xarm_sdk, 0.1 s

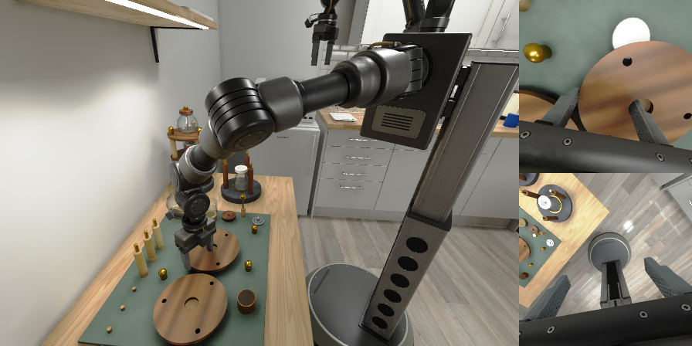R 385 -38 1327, 0 0 -100, 0 -100 0, 110. L 400 603 801, 0 0 -100, 0 -100 0, 75. Base. Camera -37 895 1361, 53 -71 -47, -79 -61 3
right.set_servo_cartesian([384.7, -37.6, 1326.6, 180.0, 0.0, 0.0])
right.set_gripper_position(850)
left.set_servo_cartesian([400.2, 602.9, 801.4, -180.0, -0.2, 0.1])
left.set_gripper_position(578)
base.move(0.0, 0.0, 0.0)

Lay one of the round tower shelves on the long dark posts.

right.set_servo_cartesian([384.8, -37.8, 1326.6, 180.0, 0.0, 0.0])
left.set_servo_cartesian([400.0, 602.9, 801.6, -179.9, -0.3, 0.1])
left.set_gripper_position(508)
